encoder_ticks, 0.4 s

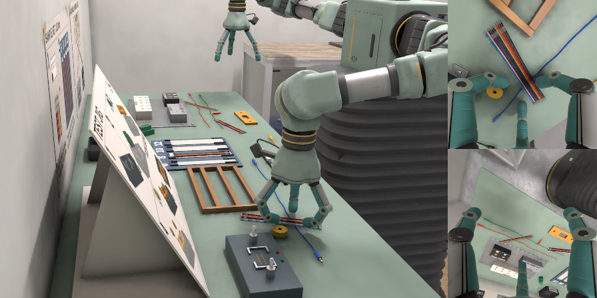R joints 107 78 -89 118 -126 130 85, 366 -412 169, 0 0 -100, 0 100 0, 142, tips 0 -82 147, 71 41 147, -71 41 147. L joints 99 69 -113 89 -112 90 -120, 462 483 13, -1 -2 -100, -38 -92 3, 49, tips 0 32 133, 28 -16 133, -28 -16 133. Torso joints 261. Base. Camera 766 1240 446, -21 -92 -35, -98 21 3
3265,2934,1030,3390,619,3525,3010,142,0,-82,147,71,41,147,-71,41,147,3174,2834,764,3064,777,3072,678,49,0,32,133,28,-16,133,-28,-16,133,261,0,0,2048

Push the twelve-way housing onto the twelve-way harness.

3265,2934,1030,3390,619,3525,3010,142,0,-82,147,71,41,147,-71,41,147,3149,2831,766,3059,781,3043,688,49,0,32,133,28,-16,133,-28,-16,133,261,0,0,2048
